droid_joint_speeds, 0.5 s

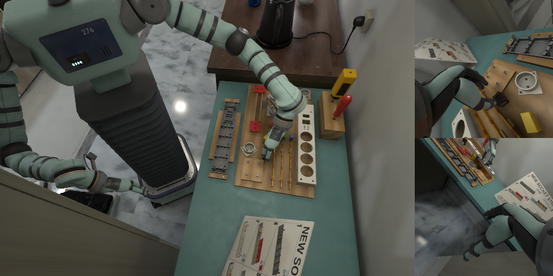R joints 34 29 -38 102 75 -82 13, 439 -49 109, 0 0 -100, 47 88 0, 81, tips 13 -10 103, 18 89 104, 3 90 105. L joints 25 57 -18 65 115 -76 -41, 485 440 79, 0 -1 -100, -65 76 -1, 34, tips 13 -16 104, 18 -62 105, 4 -63 105. Torso joints 369. Base. Camera 769 163 819, -50 12 -86, 38 92 -9

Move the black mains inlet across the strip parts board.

[0.00, 0.00, 0.00, 0.00, 0.00, 0.00, 0.00, 0.00, 0.000, 0.000, 0.000, 0.000, 0.000, 0.000, 0.000, 0.000, 0.000, 0.01, -0.06, 0.01, -0.13, 0.01, -0.02, -0.15, 0.58, 0.000, 0.000, 0.000, 0.000, 0.000, 0.000, 0.000, 0.000, 0.000, 0.000, 0.000, 0.000, 0.000]
